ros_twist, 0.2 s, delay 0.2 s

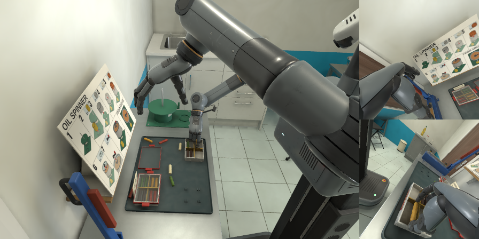R 315 -441 48, 1 3 -100, 35 94 3, 33, tips 17 11 124, 26 77 125, 6 44 73, -13 40 65. L 534 -76 538, 0 0 -100, -100 0 0, 96, tips 17 13 122, 29 -106 123, 6 -107 125, -18 -107 121. Camera 592 439 859, -16 -79 -59, -98 18 3

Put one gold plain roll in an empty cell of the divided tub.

right_twist: {linear: {x: 0.000, y: 0.000, z: 0.000}, angular: {x: 0.00, y: 0.00, z: 0.00}}
right_gripper: {position: 0.036}
right_thumb: {thumb_x: 0.000, thumb_y: -0.011, thumb_z: 0.000}
right_index: {index_x: 0.000, index_y: 0.005, index_z: 0.000}
right_middle: {middle_x: 0.000, middle_y: 0.000, middle_z: 0.000}
right_ring: {ring_x: 0.000, ring_y: 0.000, ring_z: 0.000}
left_twist: {linear: {x: 0.000, y: 0.000, z: 0.000}, angular: {x: 0.00, y: 0.00, z: 0.00}}
left_gripper: {position: 0.096}
left_thumb: {thumb_x: 0.000, thumb_y: 0.000, thumb_z: 0.000}
left_index: {index_x: 0.000, index_y: 0.000, index_z: 0.000}
left_middle: {middle_x: 0.000, middle_y: 0.000, middle_z: 0.000}
left_ring: {ring_x: 0.000, ring_y: 0.000, ring_z: 0.000}
